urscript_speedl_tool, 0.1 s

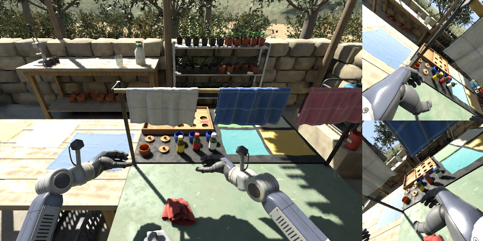R 79 508 490, -90 34 28, 37 23 90, 50, tips 15 14 124, 21 79 125, 4 80 126, -13 80 121, -28 82 109. L -205 485 489, 86 37 35, 45 -23 -86, 50, tips 15 -14 124, 21 -79 125, 4 -80 125, -13 -80 122, -28 -82 109. Base. Head 0 32. Camera 1523, 0 53 85, 100 0 0

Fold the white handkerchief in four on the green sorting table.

speedl(in_tool([0.037, 0.013, 0.035, -0.19, 0.27, 0.12]), a=5) # right
rq_move(121) # right
set_thumb([0.000, 0.000, 0.000]) # right
set_index([0.000, 0.000, 0.000]) # right
set_middle([0.000, 0.000, 0.000]) # right
set_ring([0.000, 0.000, 0.000]) # right
set_little([0.000, 0.000, 0.000]) # right
speedl(in_tool([0.028, -0.031, 0.016, 0.14, 0.21, -0.05]), a=5) # left
rq_move(122) # left
set_thumb([0.000, 0.000, 0.000]) # left
set_index([0.000, 0.000, 0.000]) # left
set_middle([0.000, 0.000, 0.000]) # left
set_ring([0.000, 0.000, 0.000]) # left
set_little([0.000, 0.000, 0.000]) # left
set_base([0.000, 0.000, 0.00])
set_head([0.00, 0.00])
